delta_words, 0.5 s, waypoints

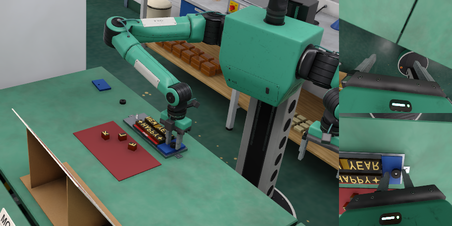R 108 1016 1454, 1 100 0, 76 -1 -65, 36. L 522 821 1125, 0 100 0, -78 0 62, 110. Base. Camera 1055, 5 52 85, 100 -9 0

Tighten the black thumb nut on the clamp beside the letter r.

R right 1 ccw 31 close 33 L right 0 tipaway 0 B500500500
